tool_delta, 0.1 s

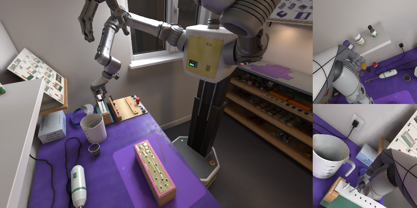R -356 505 769, -5 100 -3, -89 -6 -45, 0, tips 17 38 134, 17 61 136, 7 49 68, -11 47 60. L -150 81 493, 0 100 0, 74 0 67, 104, tips 9 10 133, 25 -112 135, 6 -113 135, -11 -113 131. Base. Camera 687, -1 58 82, 100 1 0

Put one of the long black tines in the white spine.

R500499509500500500499t501510497i502491497m500500500r500500500 L500500500500500500500 B500500500
